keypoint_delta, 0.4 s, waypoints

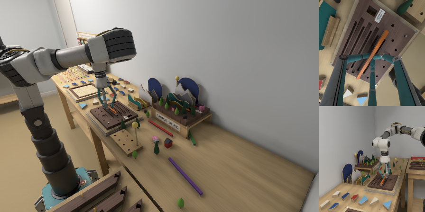R -319 488 867, 6 100 -2, -76 4 -65, 5, tips 0 -13 199, 4 5 198, -4 5 197. Base. Camera 554, -1 48 88, 100 2 0

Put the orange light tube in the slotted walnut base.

R500502500505499501498499495t500516494i485489492m515489493 B500500500
